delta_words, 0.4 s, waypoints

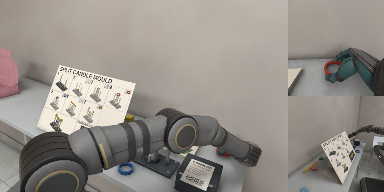R 362 493 722, -35 70 62, 82 -8 56, 50, tips 13 8 105, 18 67 105, 3 73 105. Base. Camera 1313, 2 36 93, 100 -7 0

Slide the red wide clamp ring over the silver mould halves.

R left 53 up 104 near 46 tipnear 5 cw 1 tipleft 3 close 15t500512499i499497500m501491499
